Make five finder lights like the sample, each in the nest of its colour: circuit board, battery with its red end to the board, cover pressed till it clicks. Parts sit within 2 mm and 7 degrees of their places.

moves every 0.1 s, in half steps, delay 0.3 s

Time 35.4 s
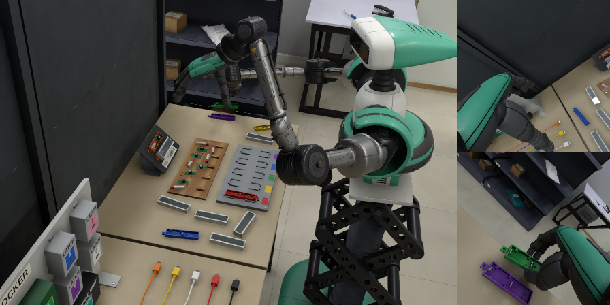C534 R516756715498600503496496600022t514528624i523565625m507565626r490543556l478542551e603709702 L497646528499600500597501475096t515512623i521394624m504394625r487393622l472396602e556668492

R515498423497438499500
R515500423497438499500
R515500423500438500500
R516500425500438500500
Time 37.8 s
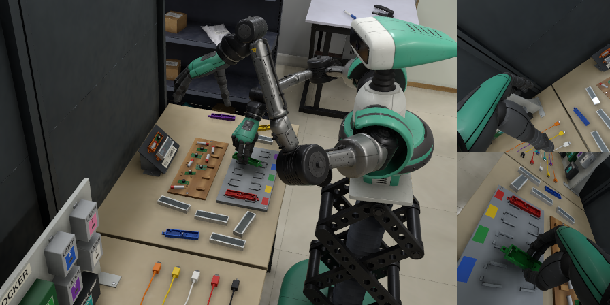C534 R534756621499600496456496410022t514528624i523565625m507565626r490543556l478542551e603708703 L498645528499600500597501475096t515512623i521394624m504394625r487393622l472396602e556668492

R503514487498490501500
R503510496498496501500
R502504499
hold
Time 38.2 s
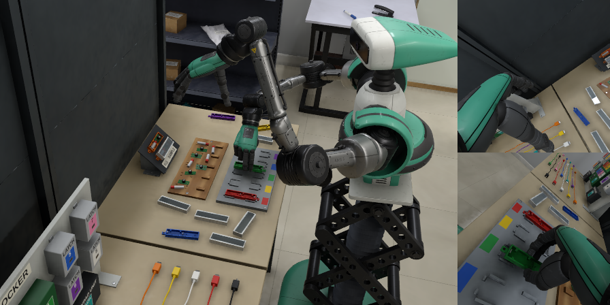C534 R535758612500600496479497402022t514528624i523565625m507565626r490543556l478542551e597711697 L497646527499600500597501475096t515512623i521394624m504394625r487393622l472396602e556668492

hold
R499500498500504500500t502511497i500494498
R499502498500508500500
R502504499500508500500
R502506499
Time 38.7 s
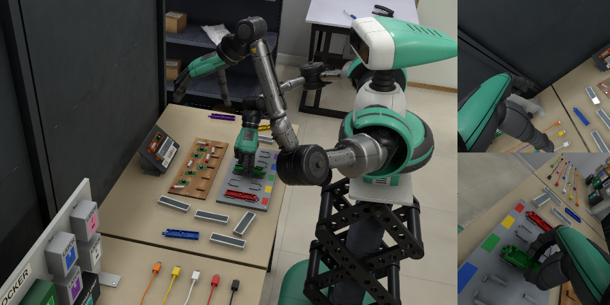C534 R535759611500600496480496402022t514528624i523565625m507565626r490543556l478542551e597712697 L497646528499600500597501475096t515512623i521394624m504394625r487393622l472396602e556668492

R502508499500502500500
R500510500
R500508500
R500508500t501509498i499496499m499496498
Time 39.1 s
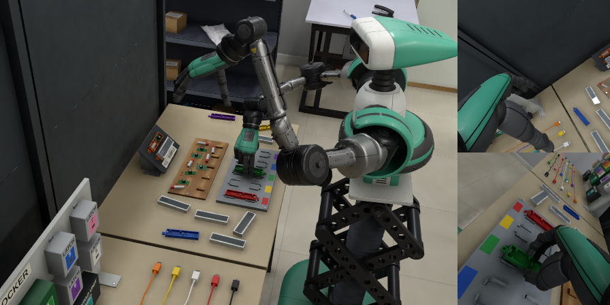C534 R535760611500600496476496403022t515528624i524564625m507564625r490543556l478542551e597712697 L497646528499600500597501475096t515512623i521394624m504394625r487393622l472396602e556668492

Rt500503500i500499500m500498500
Rt500499500i500501500m500501500
Rt500499500i500501500m500501500
Rt500498500i500502500m500502500
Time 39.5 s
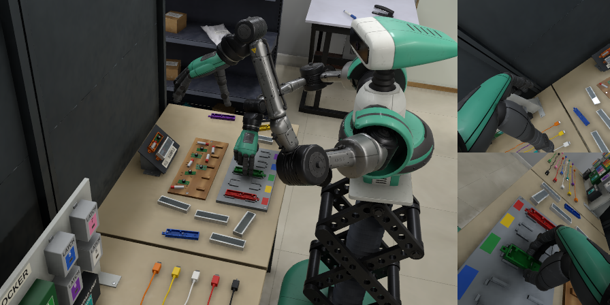C534 R535761611500600496476496403022t515528624i524564625m507564625r490543556l478542551e598713697 L497646528499600500597501475096t515512623i521394624m504394625r487393622l472396602e556668492

Rt500497500i500502500m500502500
Rt500494500i500505500m500506500r500499501l500499501
Rr500500503l500499504
Rt501494500m500503500r500500504l500499503
Rr500499503l501499505
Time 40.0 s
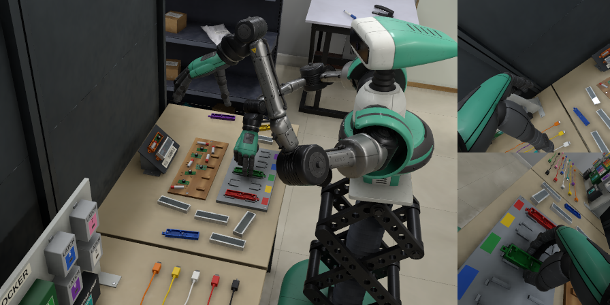C534 R535762611500600496476496403027t514526624i524567625m507567626r490543556l478542551e598713697 L497646527499600500597501475096t515512623i521394624m504394625r487393622l472396602e556668492

Rr500497504l501499504
Rr500498504l501499504
Rr500499505
Rt501499500r500500502
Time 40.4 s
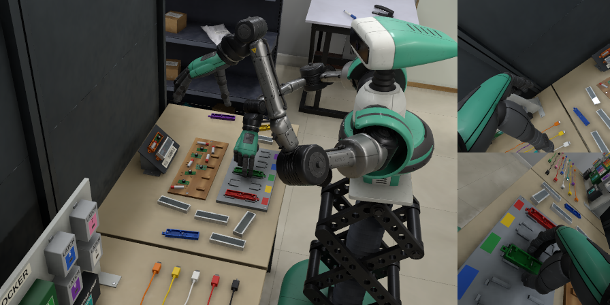C534 R535762611500600496476496403036t515520624i524571625m507571626r490541561l478540557e598713697 L497646527499600500597501475096t515512623i521394624m504394625r487393622l472396602e556668492

Rt501500500r500500502l500500501
hold
R500490500
R499480503500504500500t500501501
R496470515500514500500t500502500
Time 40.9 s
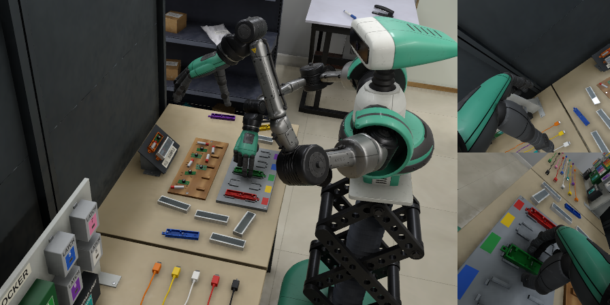C534 R535762611500600496476496403036t515520624i524571625m507571626r490540565l479539559e598713697 L497646528499600500597501475096t515512623i521394624m504394625r487393622l472396602e556668492

R495470529500526500500t499500500i500503500m500503500
R490478543500538500500
R486488554500548500500
R485494561500556500500t500499500
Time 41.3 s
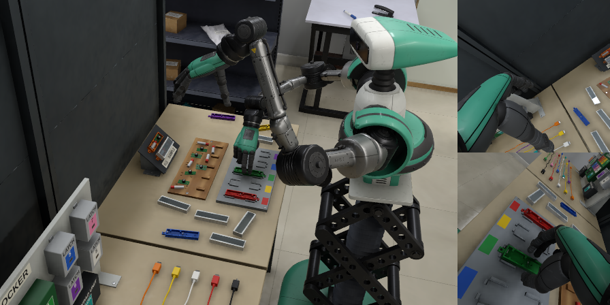C534 R535758613500600496470496405035t516521625i524571625m507571626r490540566l478539560e598712698 L497646527499600500597501475096t515512623i521394624m504394625r487393622l472396602e556668492

R485498565500560500500e545480531
R485500568500562500500
R485500568500562500500
R485500568500562500500
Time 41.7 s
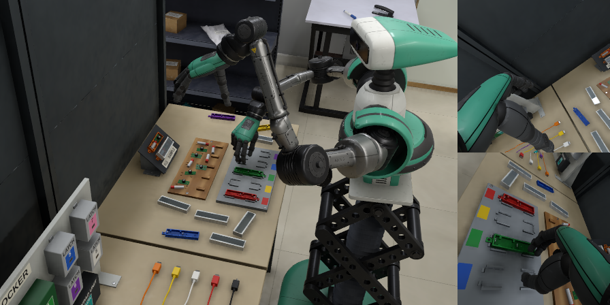C534 R532755624498600496439496421039t515520624i524574625m507574626r490540566l478539560e606709704 L497646528499600500597501475096t515512623i521394624m504394625r487393622l472396602e556668492

R485500568502564499500
R484500566502564499500
R484500566500564500500
R485500568500562500500
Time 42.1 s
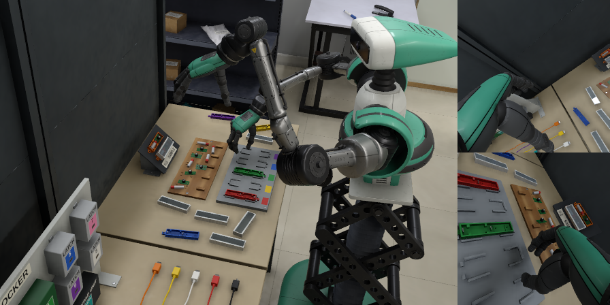C534 R529755638497600497411495455039t515520624i524574625m507574626r490540566l478539560e614706709 L498646528499600500597501475096t515512623i521394624m504394625r487393622l472396602e556668492

R485500568502562499500
R485500568502562499500
R484500566502562499500e487502495
R482500567502564499500
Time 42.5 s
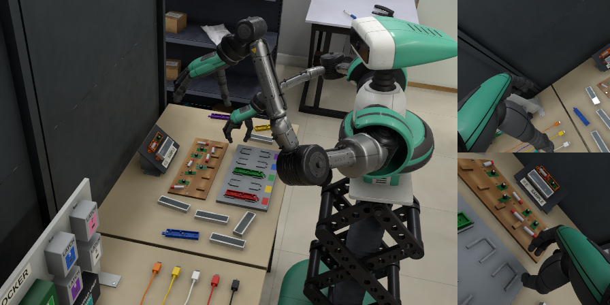C534 R526755653496600498400496498039t515520624i524574625m507574626r490540566l478539560e618706710 L497646528499600500597501475096t515512623i521394624m504394625r487393622l472396602e556668492

R482500567502564499500
R482498567500562500500
R485500568500562500500
R485500568502562499500
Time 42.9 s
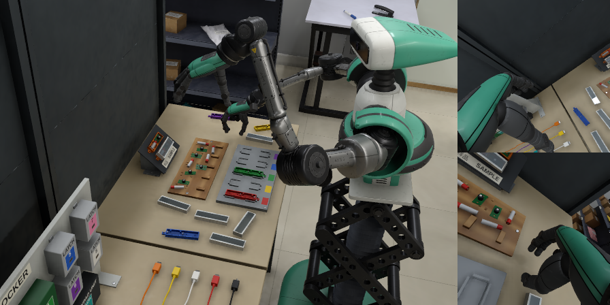C534 R522755667496600500409497541039t515520624i524574625m507574626r490540566l478539560e616707709 L498646528499600500597501475096t515512623i521394624m504394625r487393622l472396602e556668492

R483500569502562499500
R482500567502562499500e463502480
R482500567502562499500
R484498566502562499500
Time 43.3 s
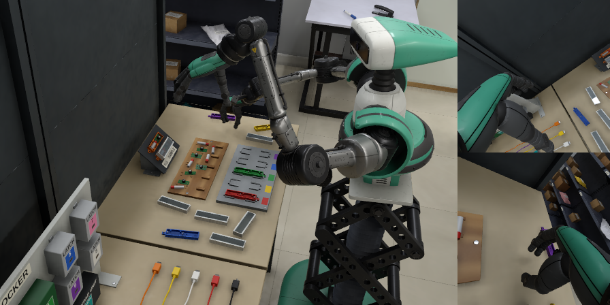C534 R519755681497600501435497576039t515520624i524574625m507574626r490540566l478539560e611710706 L498645528499600500597501475096t515512623i521394624m504394625r487393622l472396602e556668492

R484500566502562499500
R484502562502556499500
R486506554502550499500
R489508546500540500500
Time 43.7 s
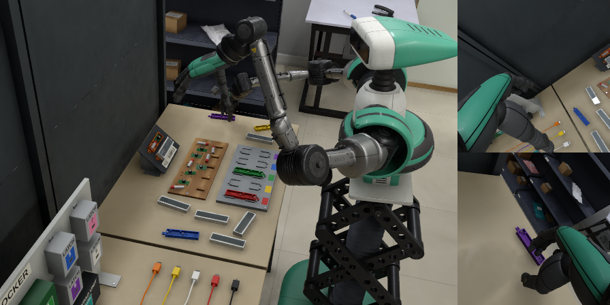C534 R516755694498600502474498597039t515520624i524574625m507574626r490540566l478539560e604710702 L497646528499600500597501475096t515512623i521394624m504394625r487393622l472396602e556668492

R493514535500530500500
R495518522500518500500
R498518510503510501500
hold
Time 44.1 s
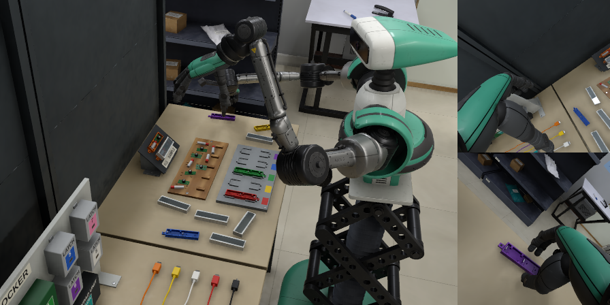C534 R513757705500600502507498600039t515520624i524574625m507574626r490540566l478539560e596711697 L497646528499600500597501475096t515512623i521394624m504394625r487393622l472396602e556668492

R500504500
R500500500
hold
hold
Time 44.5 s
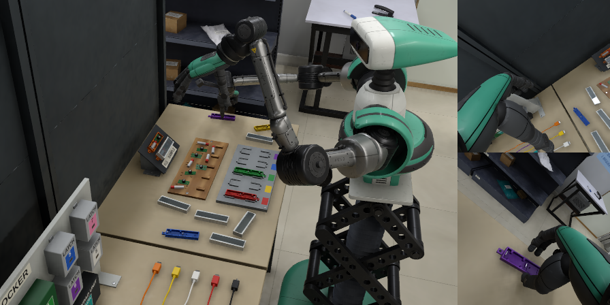C534 R513760707500600503514497599039t515520624i524574625m507574626r490540566l478539560e594712694 L497646528499600500597501475096t515512623i521394624m504394625r487393622l472396602e556668492

R500506500
R501512502500498500500
R501516502
R500516500t500503500i500497500m500496499
R500516500t500509500i500491500m500491499
R500514500t500512500i500488500m500487500e501498502
